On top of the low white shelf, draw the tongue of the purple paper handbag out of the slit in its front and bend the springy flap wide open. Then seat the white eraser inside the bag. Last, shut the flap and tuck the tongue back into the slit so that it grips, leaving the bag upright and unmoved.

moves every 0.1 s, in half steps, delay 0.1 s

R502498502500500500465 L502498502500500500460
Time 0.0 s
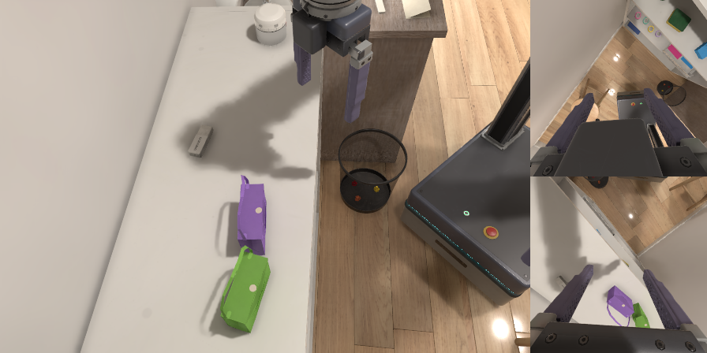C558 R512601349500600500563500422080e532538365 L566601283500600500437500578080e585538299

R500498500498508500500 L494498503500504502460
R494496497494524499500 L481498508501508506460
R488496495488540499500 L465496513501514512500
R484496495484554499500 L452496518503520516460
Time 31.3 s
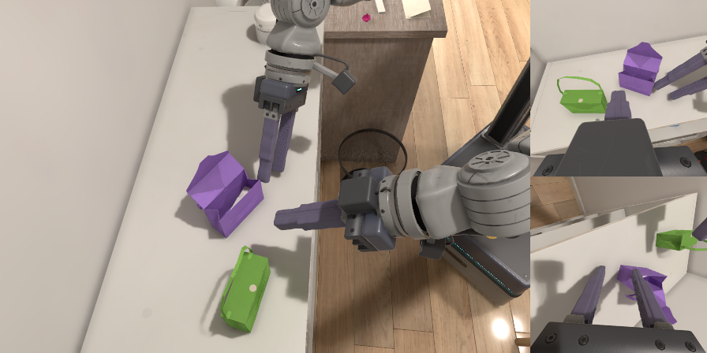C558 R490630338479581445456442432042e526580385 L495614311418554518522500598000e567580312

R494506499492552453500 L501492512502492504500
R492506499494552453500 L503492512502494502500
R490504499494552453500 L503492510500494502500
R490504497496554451500 L501494510500494502500
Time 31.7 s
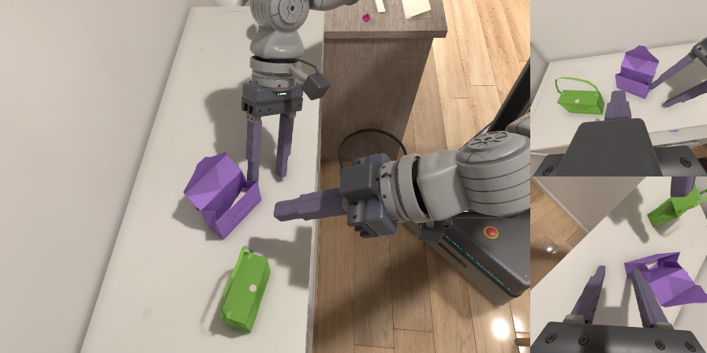C558 R489632337487584447418461459042e520580384 L495613313416553514517499599000e569580317

R490504497498554454500 L501494508500496502500
R488504497500548458500 L501494506500496502500
R490502497501542464500 L503494506
R494502497502530474500 L502494504500498502500
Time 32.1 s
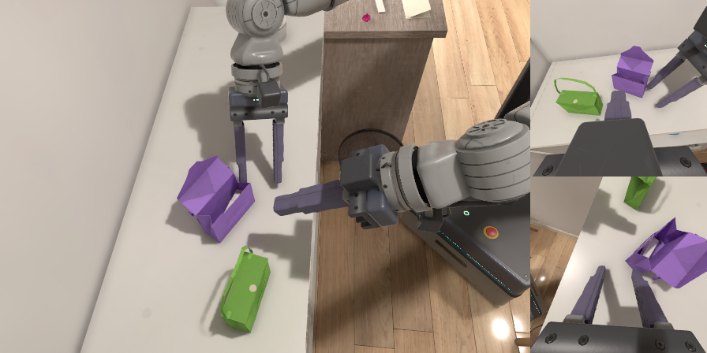C558 R486634337495586449401490492042e512580381 L495612315415552511513500599000e569580320

R498500500501520484500 L502494502
L502496502
hold
hold
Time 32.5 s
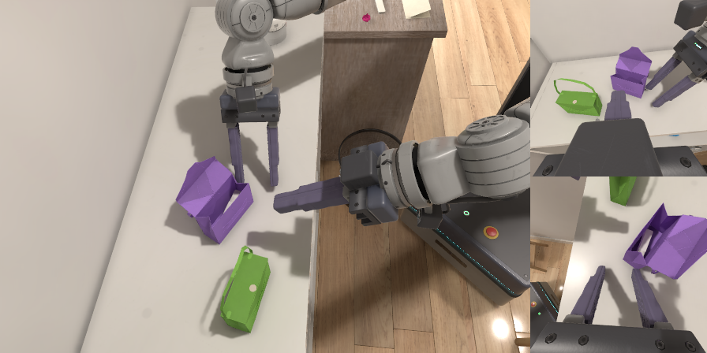C558 R485634337498587450400500505042e508580380 L494612315415551511513500599000e570580321

hold
hold
hold
L504496500
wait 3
R500498502500514500500
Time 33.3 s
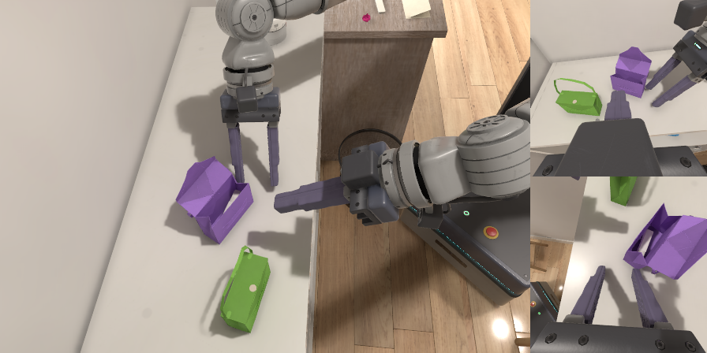C558 R485634337498587450400500505042e509580380 L495612315415551511513500599000e570580321

R498498504500528500500
R498496504500542500500
R497496506500550500500
R496496504500552500500
